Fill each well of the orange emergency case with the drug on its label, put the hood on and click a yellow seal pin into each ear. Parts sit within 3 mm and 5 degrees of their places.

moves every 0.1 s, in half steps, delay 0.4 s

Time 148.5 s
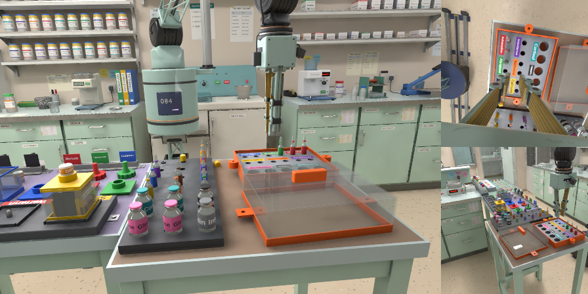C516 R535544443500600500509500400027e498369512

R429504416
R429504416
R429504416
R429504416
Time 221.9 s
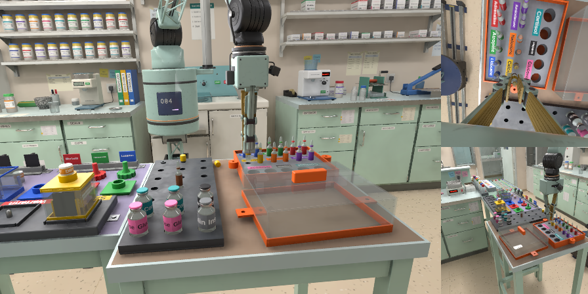C516 R518556439500600500508500400014e489376503

R500512500
hold
hold
hold
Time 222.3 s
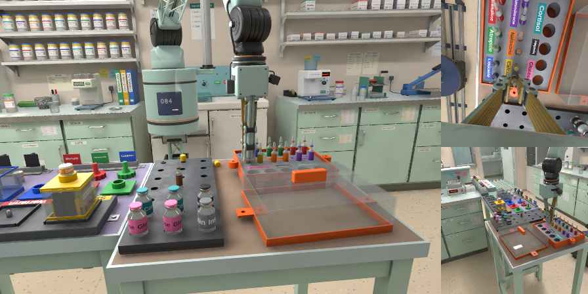C516 R518561439499600500508500400014e490380501

R500500500500500500512
hold
hold
hold
hold
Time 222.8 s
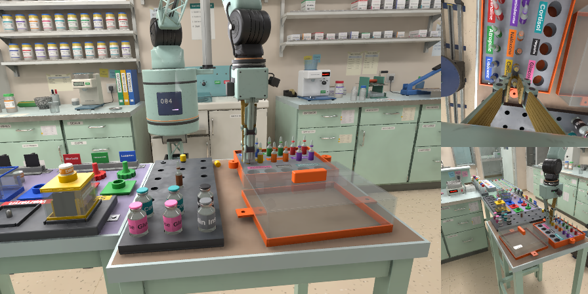C516 R518562439500600500508500400014e490381500

hold
R500494500
R500482500
R500458500
R500432500
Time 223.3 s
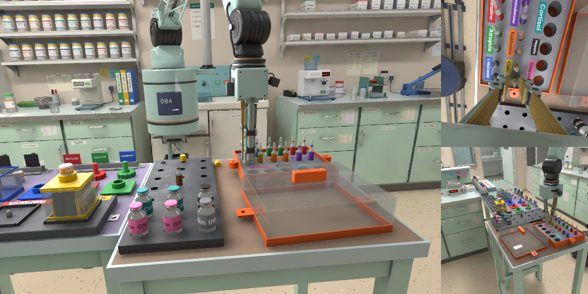C516 R518562439500600500508500400027e490381500

R495422491500500500514
R483430474
R466454448
R450478424
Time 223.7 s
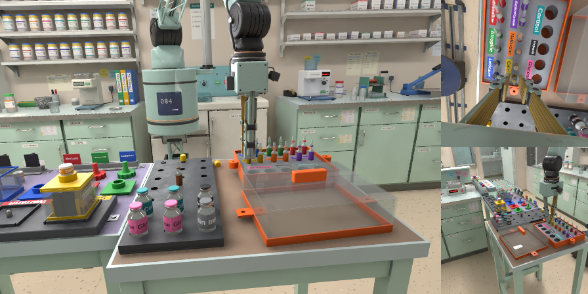C516 R518557439500600500508500400027e489378502

R439494408
R435504403
R435504403
R437506403
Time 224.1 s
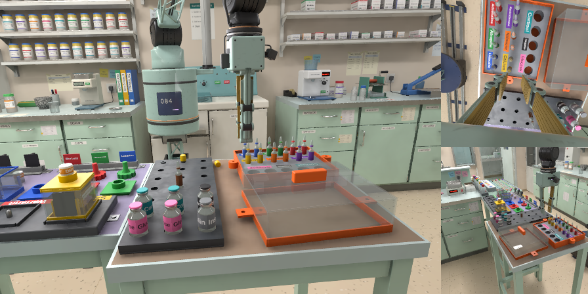C516 R512543430500600499509499400041e482371503

R436506401
R437506403
R435506403
R437506403
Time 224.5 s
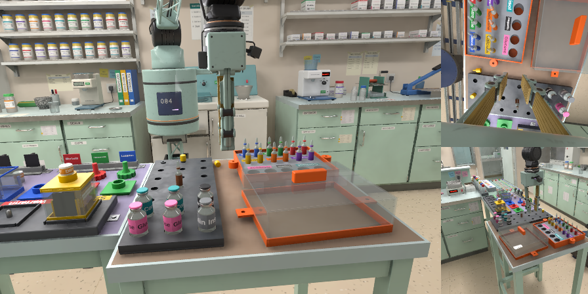C516 R499544410500600501509501400041e473381493

R438506407
R444506411
R456506428
R469504451
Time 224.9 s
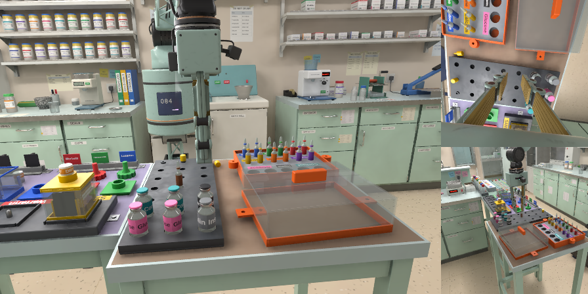C516 R486545391500600502509502400041e464393485

R483502474
R494500489
hold
hold
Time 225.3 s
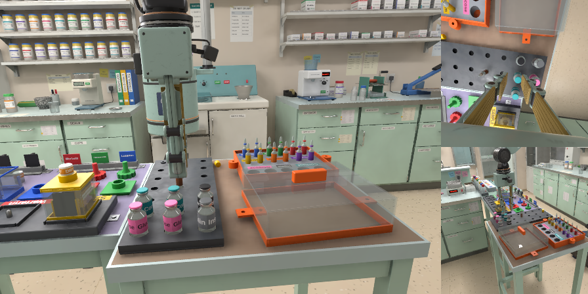C516 R477545377500600502508502400041e458404479

R500500500
R500506500
R500514500
R498526501
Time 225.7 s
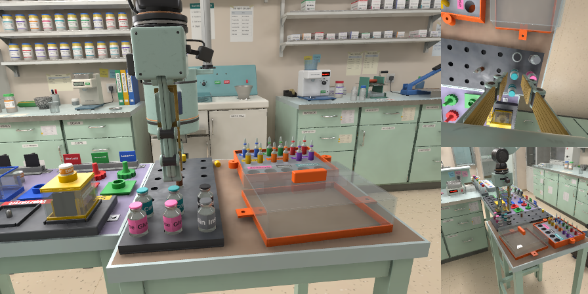C516 R475545375500600500508500400041e457406478

R497542499
R497554499
R500558500
R500548500
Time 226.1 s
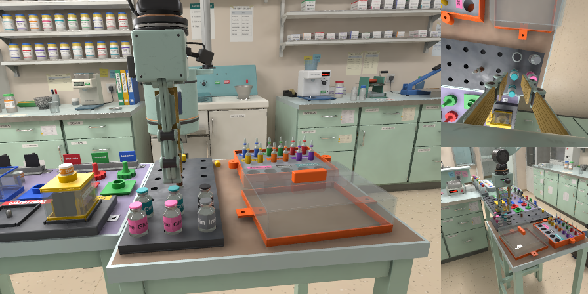C516 R475547375500600500508500400041e457407478

R500534500
R499518498
hold
hold
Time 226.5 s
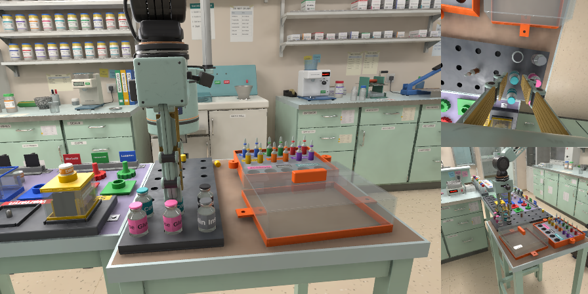C516 R475558375500600500508500400041e457413476

hold
R500500500500500500486
R500500500
hold
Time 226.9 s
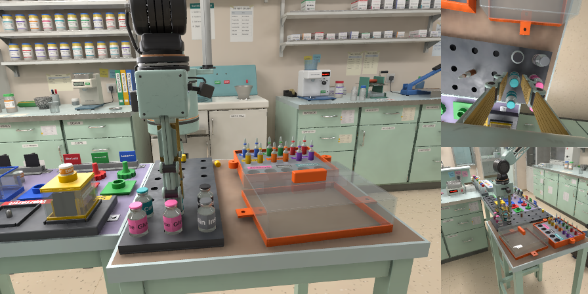C516 R475561375500600500508500400041e457416475

hold
hold
hold
R500492500500500500495
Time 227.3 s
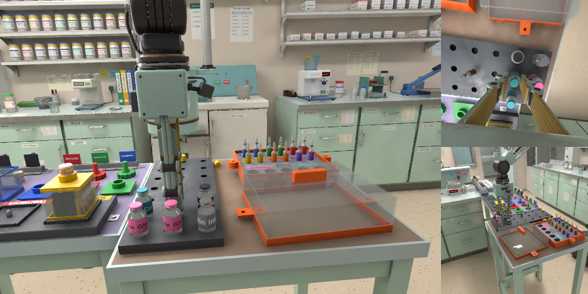C516 R475561375500600500508500400031e457416475

R500480500
R501468502
R501464504
R505468515
R512478536
R522484562
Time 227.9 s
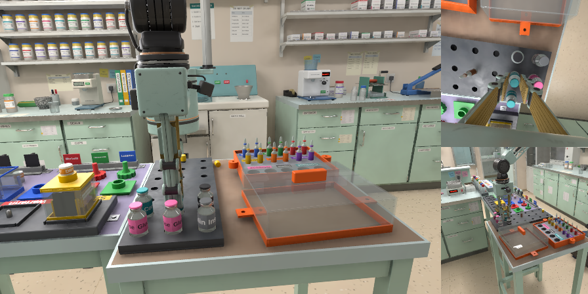C516 R475560375500600500508500400030e457415475

R533486588
R540486605
R546488609
R555488604
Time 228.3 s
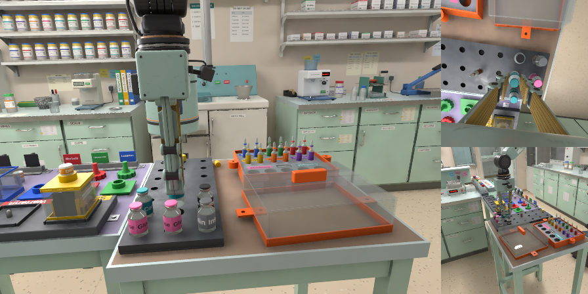C516 R476554378500600499508499400030e458407478

R569490595
R583492582
R596496568
R606496554
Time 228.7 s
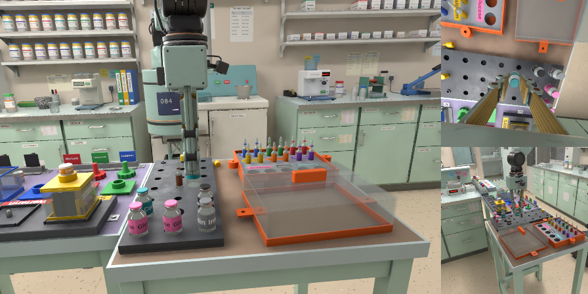C516 R484551398500600497508497400030e464389487

R612498541
R617500529
R617500519
R618500514
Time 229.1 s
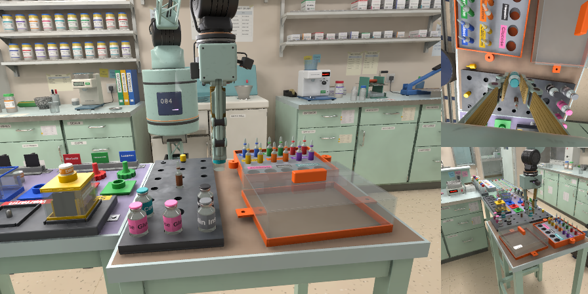C516 R500549415499600498508498400030e475380494

R619500510
R619504510
R619502512
R615504511
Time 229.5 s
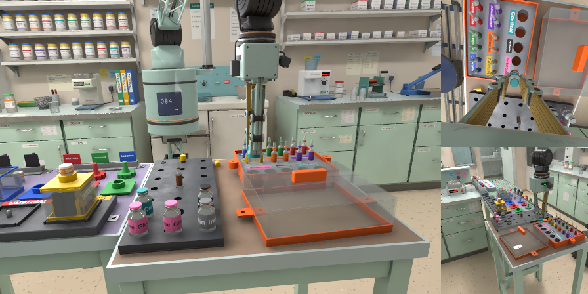C516 R523549422499600500508500400030e489382499

R606510510
R582516507
R552522506
R526518502
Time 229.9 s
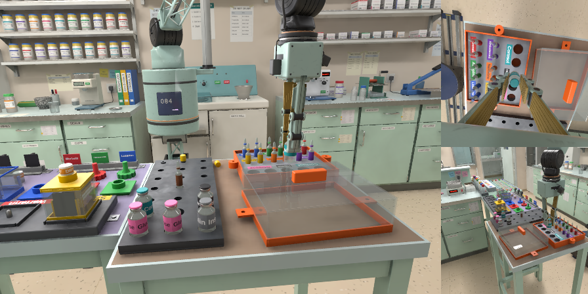C516 R548549424498600501508501400030e503390502

hold
hold
hold
hold
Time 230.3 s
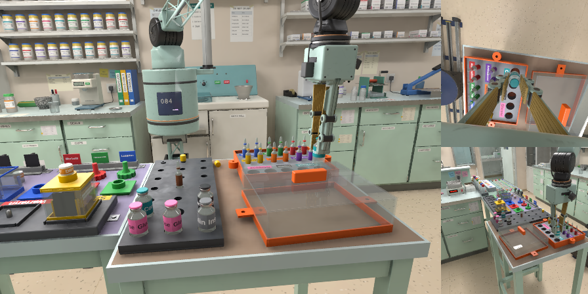C516 R565552425498600500508500400030e514398504

R497510499
R497518499
R497528499
R499528498
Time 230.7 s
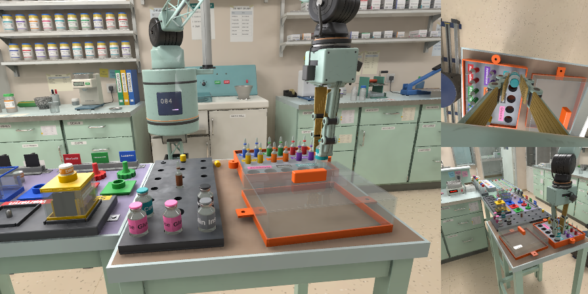C516 R566553425500600500508500400030e514398504

R499528498
R500524500
hold
R500502500
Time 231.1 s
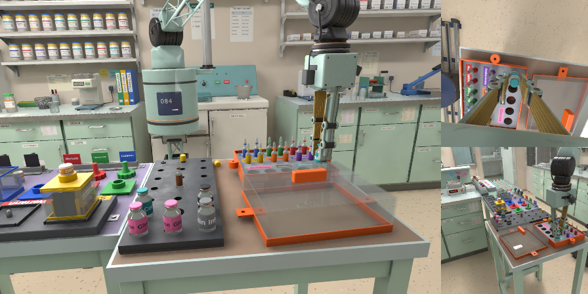C516 R566557425500600500508500400030e514401503

hold
hold
R500502500500500500510
hold
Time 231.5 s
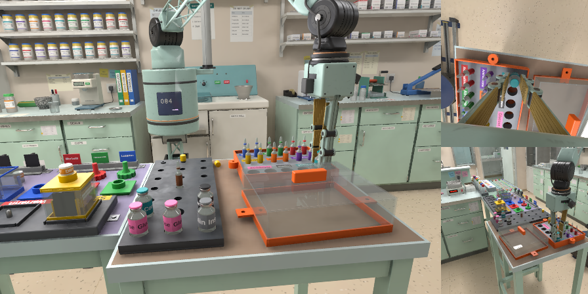C516 R566561425500600500508500400030e515403503

hold
hold
R500496500
R500486500
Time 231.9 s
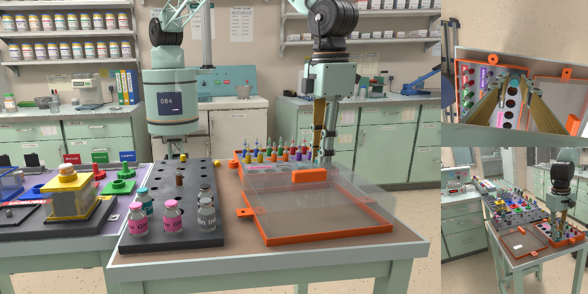C516 R566561425500600500508500400030e515403502

R500470500
R500444500
R495426497
R472428486
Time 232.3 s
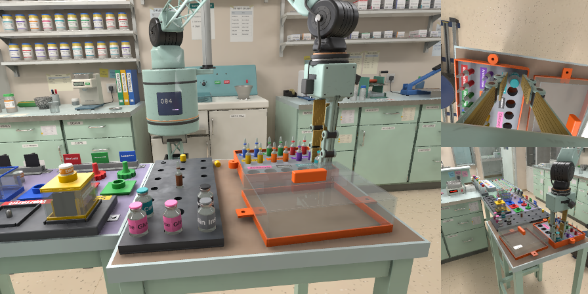C516 R566561425500600500508500400041e514403503

R445448472
R417474458
R400490452
R395500448
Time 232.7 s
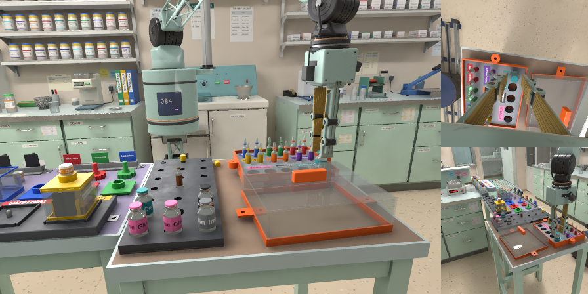C516 R566551425500600499508499400041e513396505

R394502446
R394502446
R395502448
R395502448
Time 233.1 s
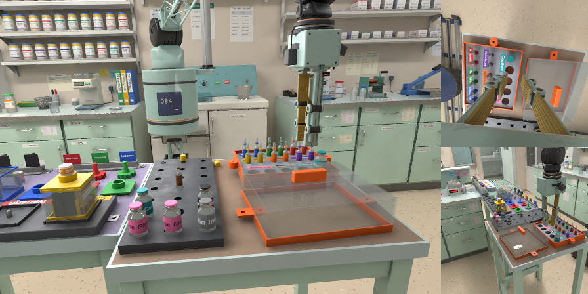C516 R548544417500600500509500400041e500390500

R395502448
R394502446
R397504447
R395504448
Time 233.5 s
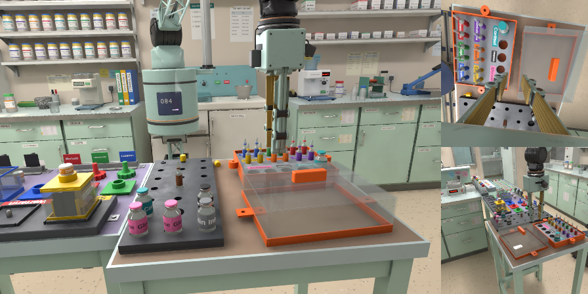C516 R526544406501600501509501400041e486391493

R395504448
R395502448
R395502448
R395502448
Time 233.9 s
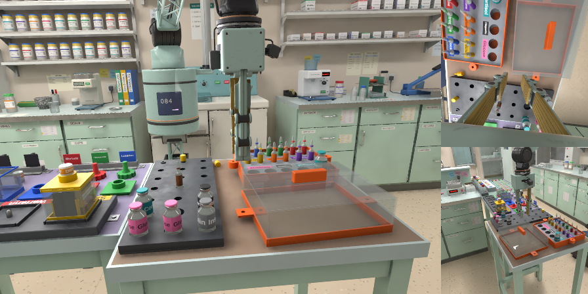C516 R507544397501600501509501400041e476393488

R395504448
R402504452
R412500457
R436500466
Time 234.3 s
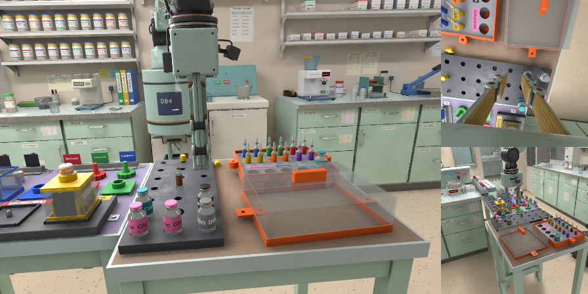C516 R483545385500600501509501400041e460399481

R459502478
R482502491
hold
hold
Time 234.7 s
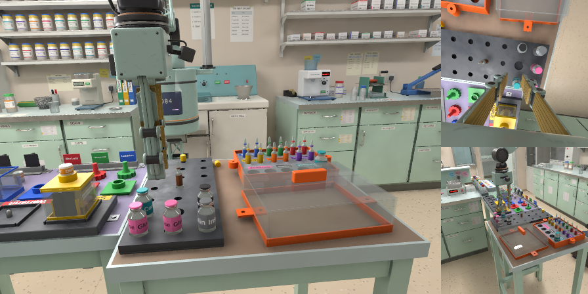C516 R465545377501600501509501400041e451404478

hold
R502506499
R499518498
R499536498
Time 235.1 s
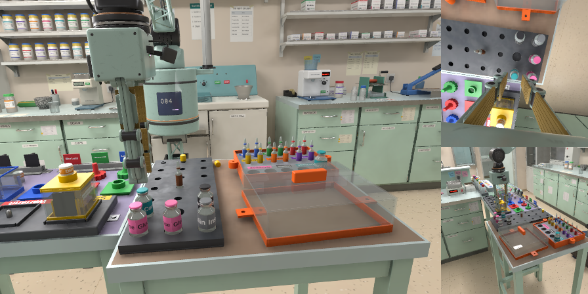C516 R460546374500600500509500400041e447406477

R497548499
R498556501
R500554500
R501542502
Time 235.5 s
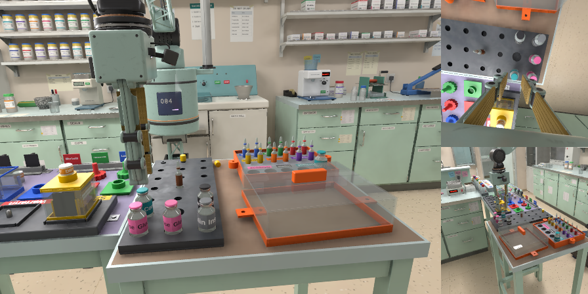C516 R460547374500600500508500400041e448406477

R500528500
R500510500
hold
hold
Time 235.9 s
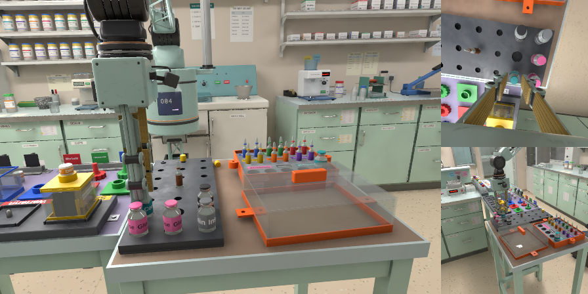C516 R459557374500600501508501400041e448413474

R500498500500500500486
R500500500
hold
hold
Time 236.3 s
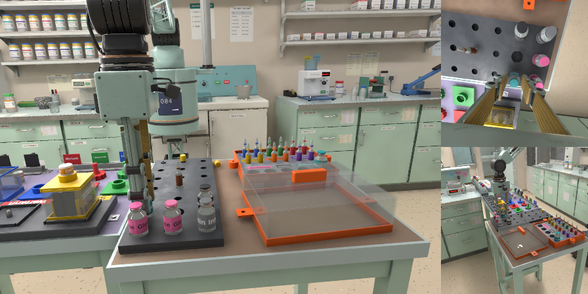C516 R460561374500600500508500400041e448415474

hold
hold
R500498500
R500488500
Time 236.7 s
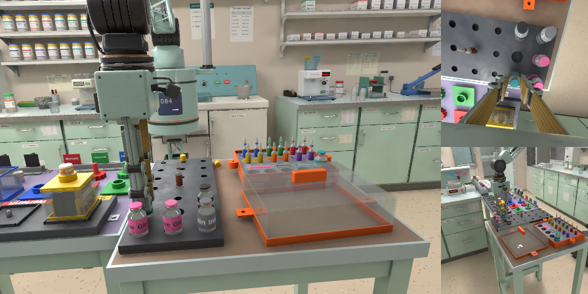C516 R460561374500600500508500400030e448415474

R500476500
R503460503
R509452510
R528454529
R550466549
R568480568
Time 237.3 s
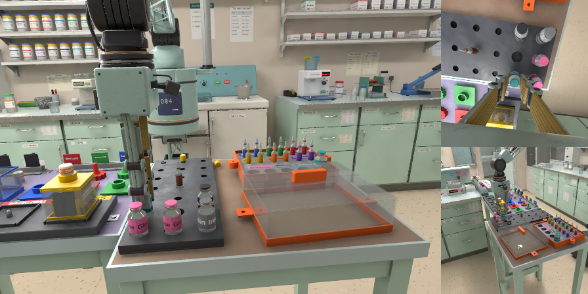C516 R460559374500600500508500400030e448414474

R575488576
R577496580
R577498580
R580500579
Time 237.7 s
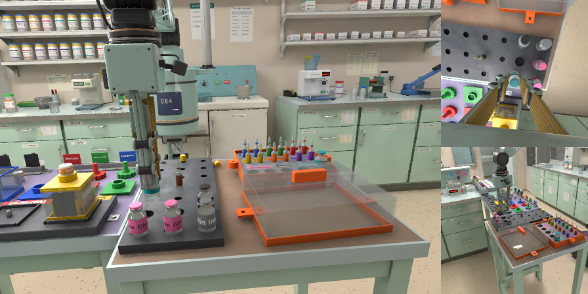C516 R465550379500600499508499400030e451403478

R584500576
R586500571
R589500566
R595498560
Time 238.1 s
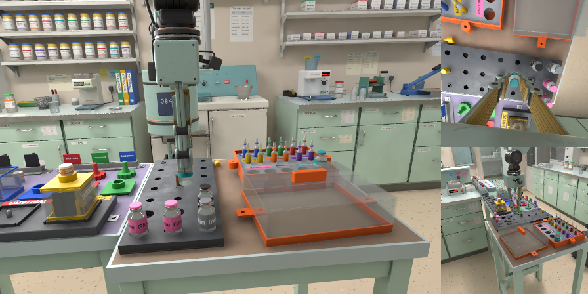C516 R481549395499600498508499400030e462390486

R597500553
R601502545
R605500539
R609500532
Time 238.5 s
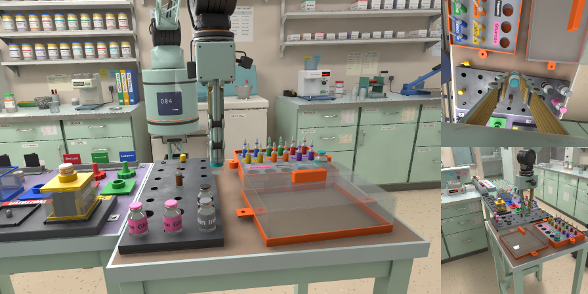C516 R498549409499600499508499400030e473383492

R609500526
R609502519
R610502515
R602506511
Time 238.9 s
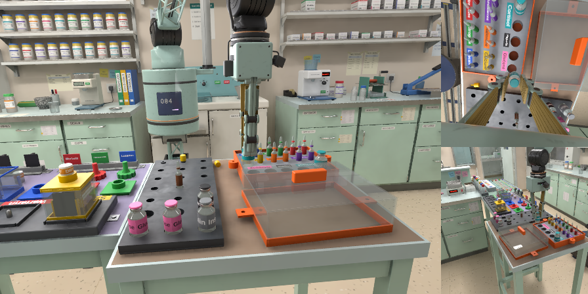C516 R519549419499600500508500400030e486383498

R587512508
R556520505
R528520503
R507516502
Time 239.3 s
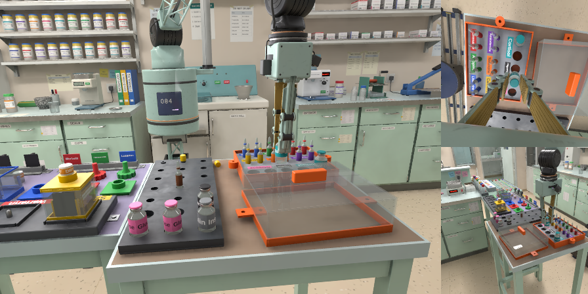C516 R542549423498600501508501400030e500388501

hold
hold
R499498498
R499502498
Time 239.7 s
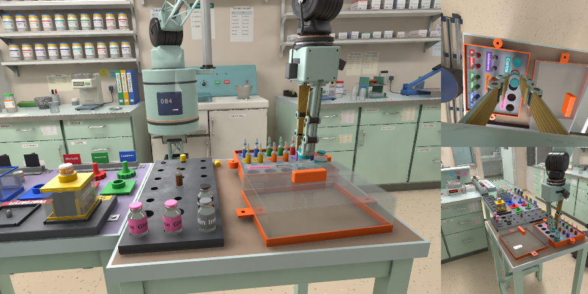C516 R555552425498600500508501400030e508394503

R499508498
R499516498
R500526500
R500530500
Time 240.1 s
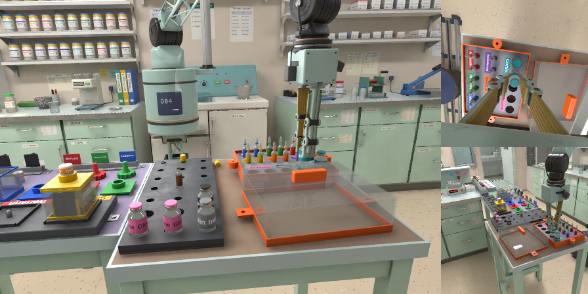C516 R555553424500600500509500400030e507394502

R500528500
R500522500
R500512500
hold
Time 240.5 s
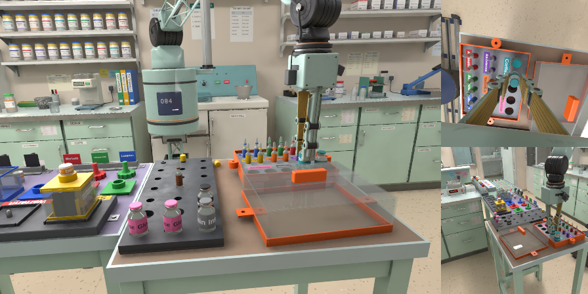C516 R555556424500600501508501400030e508396501

hold
R500502500498500501510
hold
hold
